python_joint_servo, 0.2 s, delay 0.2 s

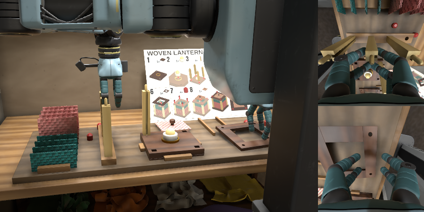R joints 102 34 -128 123 -101 58 79, 350 -113 69, 2 0 -100, -98 -19 -2, 46, tips 19 -31 131, 19 31 131, -19 31 131, -19 -31 131. L joints 87 83 -95 122 86 -84 -138, 387 339 160, 0 0 -100, 100 6 0, 15, tips 18 16 130, 19 -15 130, -19 -5 127, -19 5 127. Torso joints 733. Base. Camera -502 333 414, 95 -14 -28, -15 -99 0
right.servo_j([1.774, 0.592, -2.235, 2.150, -1.767, 1.018, 1.375])
right.gripper.move(0.046)
right.move_thumb(0.019, -0.031, 0.131)
right.move_index(0.019, 0.031, 0.131)
right.move_middle(-0.019, 0.031, 0.131)
right.move_ring(-0.019, -0.031, 0.131)
left.servo_j([1.525, 1.449, -1.656, 2.121, 1.495, -1.459, -2.402])
left.gripper.move(0.015)
left.move_thumb(0.018, 0.016, 0.130)
left.move_index(0.019, -0.015, 0.130)
left.move_middle(-0.019, -0.005, 0.127)
left.move_ring(-0.019, 0.005, 0.127)
torso.move(0.733)
base.move(0.000, 0.000, 0.000)

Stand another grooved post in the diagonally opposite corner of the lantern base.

left.servo_j([1.566, 1.451, -1.611, 2.139, 1.544, -1.530, -2.365])
left.gripper.move(0.000)
left.move_thumb(0.018, 0.000, 0.124)
left.move_index(0.019, 0.009, 0.118)
left.move_middle(-0.019, 0.007, 0.120)
left.move_ring(-0.019, -0.007, 0.120)
